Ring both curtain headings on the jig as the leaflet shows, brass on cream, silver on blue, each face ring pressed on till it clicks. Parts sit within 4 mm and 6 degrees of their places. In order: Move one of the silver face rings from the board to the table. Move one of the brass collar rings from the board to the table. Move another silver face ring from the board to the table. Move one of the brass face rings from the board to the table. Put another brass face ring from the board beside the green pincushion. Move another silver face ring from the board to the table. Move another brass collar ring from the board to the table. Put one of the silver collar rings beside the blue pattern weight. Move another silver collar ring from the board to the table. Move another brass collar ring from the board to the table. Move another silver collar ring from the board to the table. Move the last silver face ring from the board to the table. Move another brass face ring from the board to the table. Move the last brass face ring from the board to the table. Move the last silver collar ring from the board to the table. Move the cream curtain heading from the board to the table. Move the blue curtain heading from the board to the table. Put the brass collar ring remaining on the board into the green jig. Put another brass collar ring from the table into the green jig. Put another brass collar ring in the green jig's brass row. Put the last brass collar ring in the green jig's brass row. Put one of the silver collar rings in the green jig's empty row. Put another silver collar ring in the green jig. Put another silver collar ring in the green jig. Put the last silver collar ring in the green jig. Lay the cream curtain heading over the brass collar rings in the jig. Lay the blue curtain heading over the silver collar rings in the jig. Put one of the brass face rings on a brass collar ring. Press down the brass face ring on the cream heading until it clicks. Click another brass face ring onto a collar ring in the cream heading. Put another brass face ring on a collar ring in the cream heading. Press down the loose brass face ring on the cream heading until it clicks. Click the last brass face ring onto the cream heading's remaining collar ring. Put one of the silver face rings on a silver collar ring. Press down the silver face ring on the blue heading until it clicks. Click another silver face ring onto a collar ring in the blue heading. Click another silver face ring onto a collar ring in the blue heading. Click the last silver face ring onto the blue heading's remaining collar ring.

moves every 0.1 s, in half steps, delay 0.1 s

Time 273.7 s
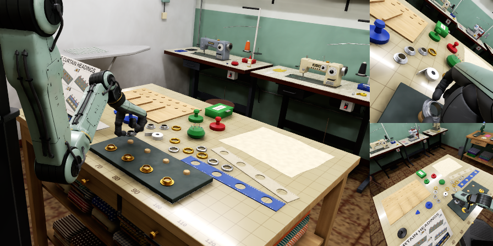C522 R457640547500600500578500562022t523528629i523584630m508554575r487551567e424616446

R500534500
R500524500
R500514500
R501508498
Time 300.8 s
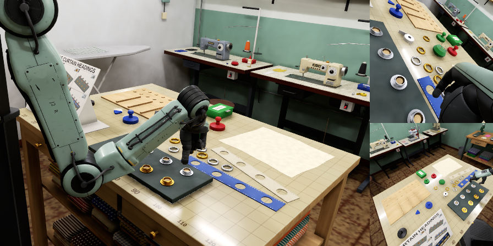C522 R512630495500600500520500598058t522506647i519613649m508552589r487549579e442616437

Rt498487499i501507499
hold
hold
R522488506500510500500t500506501i500498501
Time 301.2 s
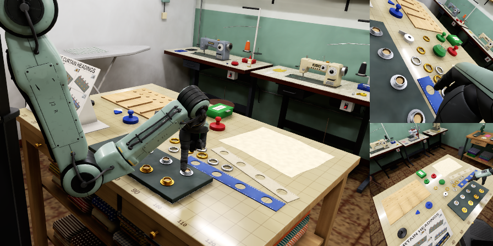C522 R512630495500600500520500598082t520487648i520625649m508552589r487549579e442616437

R548478515500520500500t500509501i500494501
R568484525500526500500t499512501i499492501
R580496529500530500500t499511500i499491500
R585498530501532498500t500511500i500491500
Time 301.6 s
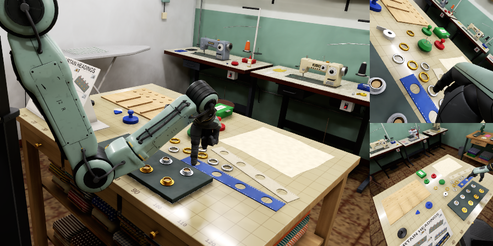C522 R526627500499600500538501592065t519500649i519615650m508552589r487549579e451613441

R583498528501534498500t500511500i500490500
R583500528501534498500t500511500i500490500
R585500530500534497500t500511500i500489500
R585504530500534497500t500510500i500489500
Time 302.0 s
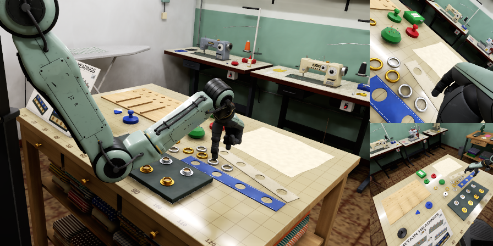C522 R547627507498600500563501577042t520515649i519600650m508552589r487549579e462608447

R584510531501534496500t500508500i500489500
R584520531501534496500t500499500i500498500
R580530529500532497500t500504500i500494500m500500498r500500498
R567534524500526497500t500500499i500498500m500500501r500499500
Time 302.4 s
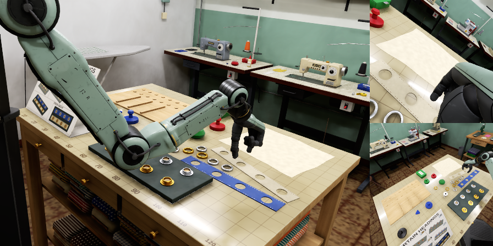C522 R566632514498600500580502560033t519520649i519592650m508552588r487549578e471601454

R550530516501520496500t500500499i500499500
R526518509502512497500t500504500i500495500m499500500r499500500
R506504502t500500501i500499500m499500500r500500501
Rt500501500i500498500
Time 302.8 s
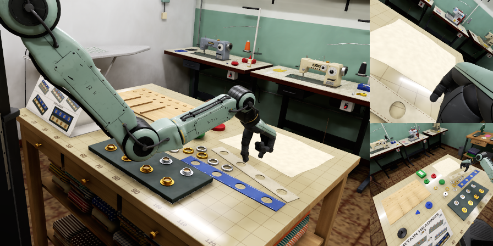C522 R571635515499600500584501554030t519522649i520590650m507552589r486548579e474599456

Ri500501500m500500501
R500506500t500501500
R498528499498500499500
R494548498
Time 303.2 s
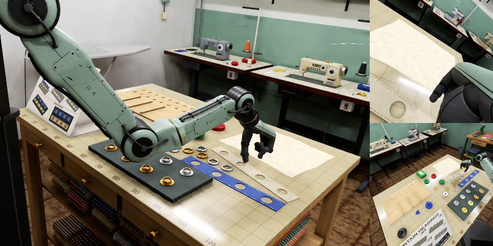C522 R570640515500600500584501554030t519522649i520590650m508552590r487548580e473599456

R496550499
R498540499
R498522499
hold
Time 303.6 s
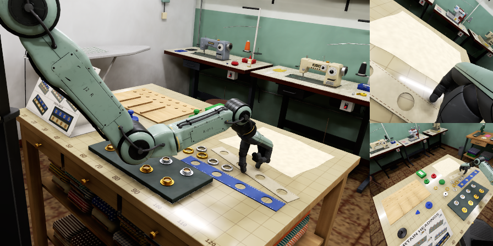C522 R570646515500600500584500554030t519522649i520590650m508552590r487548580e472601455

hold
R500504500t500503500i500497500
Rt500505500i500495500
hold
Rt500505500i500495500
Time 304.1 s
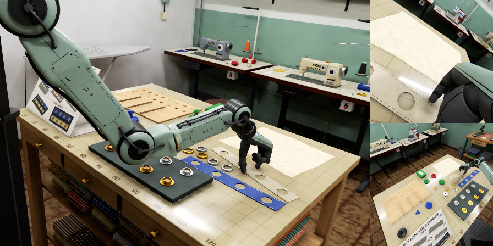C522 R570646515500600500584500554026t519525649i520587650m508552590r487548580e472601455

Rt500505500i500495500
Rt500505500i500495500
Rt500506500i500494500
Rt500506500i501493500
Rt500507500i501493500
Rt500507499i501492499
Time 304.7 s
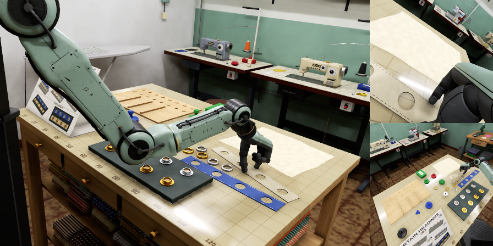C522 R570646515500600500584500554020t519529649i520583651m508552590r487548580e472601455

Rt500502499i501492499
R498508499500500500500t501512497i502488497m500500499r500500499
Rt502522494i503479494m500500496r500500496
Rt503531491i505472490
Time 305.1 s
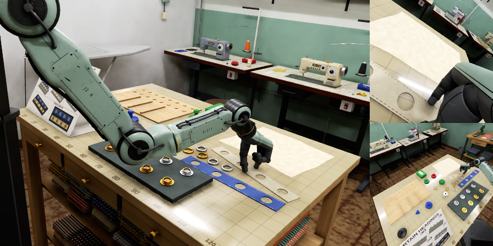C522 R570646515501600500585499553020t519528649i520582651m508552588r487548579e471601455

Ri504471491m500500496r500500496
Rm500500496r500500497
Rt502530491m500500496r500500497
Rm500500496r500500497
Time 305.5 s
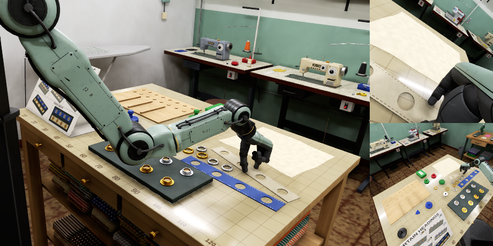C522 R570646515501600500584499553020t519529649i520582651m508552583r487548574e471601455

Rm500500496r500501497
R500488497
R498454499m500500497r500501497
R497420500
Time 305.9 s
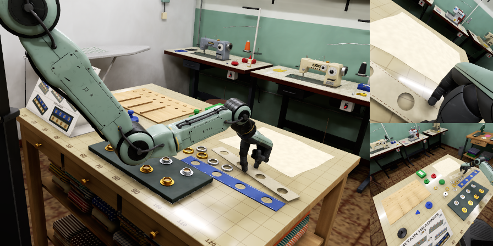C522 R570641515501600500584499553020t519529649i520582651m508552579r487549570e472601455

R490404500m500501498r500501498
R468414496499498502500
R436440496499496502500m500502498r500502499
R415466495499494502500
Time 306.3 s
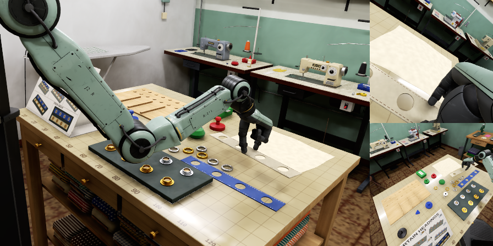C522 R560623514501600500583499555021t519529649i520582651m508554576r487551568e470601456

R403486494499492502500
R396498494499492502500
R396502494500492503500
R399500493500492503500
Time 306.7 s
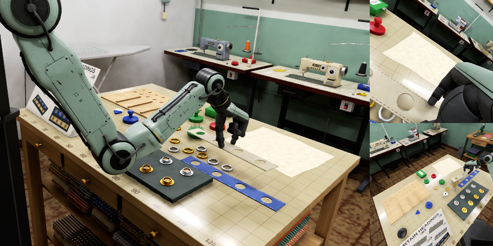C522 R537622513501600500580499560021t519529649i520582651m508554575r487552568e456609451

R397500492499492502500
R396502494499492502500
R396502494500492503500
R397500492499492504500
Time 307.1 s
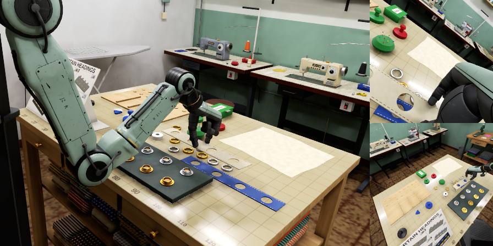C522 R517622512502600501577498564021t519529649i520582651m508554575r487552568e441615444

R397500492498492503500
R396502494499492502500
R399502493500492503500
R399504493500492503500
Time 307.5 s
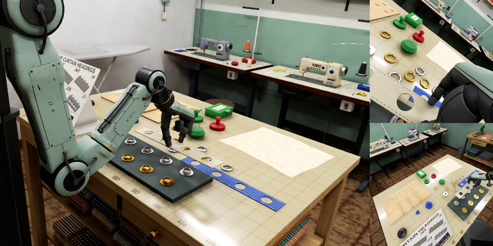C522 R492622510501600500573499568021t519529649i520582651m508554575r487552568e428618436

R397510492499492502500
R406512493499492502500
R422512495500494503500
R449510495500496503500
